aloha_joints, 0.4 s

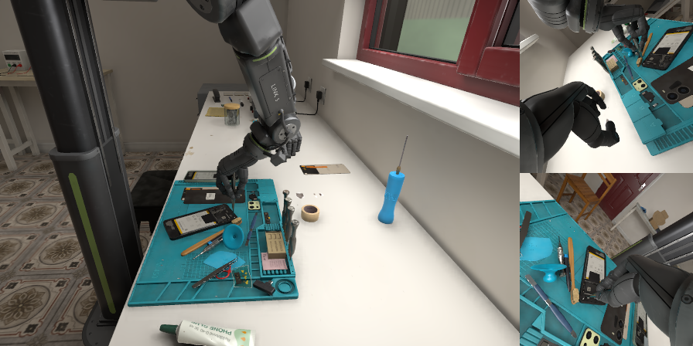R joints 61 34 -124 77 109 -61 -148, 304 -223 829, -1 9 -100, -100 0 1, 1, tips 14 30 105, 19 39 105, 6 47 106, -8 35 52, -18 33 47. L joints 66 0 -135 58 156 -12 -76, 434 -70 845, -6 0 -100, -13 99 1, 14, tips 14 -21 91, 14 -59 92, 5 -37 63, -8 -33 55, -18 -33 50. Torso joints 928. Base. Camera 324 -808 1180, 6 89 -45, 100 -6 2
[1.154, 0.006, -2.353, 1.011, 2.730, -0.218, -1.333, 0.18, 0.014, -0.021, 0.091, 0.014, -0.059, 0.092, 0.005, -0.037, 0.063, -0.008, -0.033, 0.055, -0.018, -0.033, 0.050, 1.060, 0.596, -2.166, 1.343, 1.896, -1.065, -2.582, 0.01, 0.014, 0.030, 0.105, 0.019, 0.039, 0.105, 0.006, 0.047, 0.106, -0.008, 0.035, 0.052, -0.018, 0.033, 0.047, 0.928, 0.000, 0.000, 0.000]

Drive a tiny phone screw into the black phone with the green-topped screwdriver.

[1.154, 0.007, -2.352, 1.011, 2.730, -0.219, -1.334, 0.18, 0.014, -0.020, 0.091, 0.014, -0.058, 0.092, 0.005, -0.037, 0.063, -0.008, -0.033, 0.055, -0.018, -0.032, 0.050, 1.053, 0.611, -2.159, 1.347, 1.886, -1.038, -2.602, 0.00, 0.014, 0.033, 0.104, 0.019, 0.039, 0.105, 0.006, 0.044, 0.105, -0.008, 0.035, 0.052, -0.018, 0.033, 0.047, 0.928, 0.000, 0.000, 0.000]
